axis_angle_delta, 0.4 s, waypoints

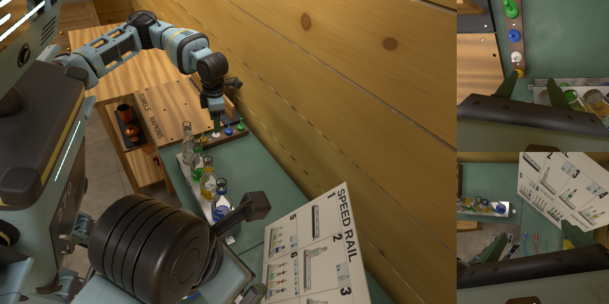R 451 -262 1186, 34 25 -91, 60 -80 0, 110. L 470 279 996, 0 0 -100, 10 -99 0, 60. Base. Camera 430 -407 1578, 9 68 -73, 99 -12 1

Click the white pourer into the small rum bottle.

right position: 0.0 0.0 0.1; rotation: -0.20 -0.96 -0.17 0.1
left position: 0.2 5.2 -6.4; rotation: 0.00 -0.02 1.00 13.1
base: 0.0 0.0 0.0
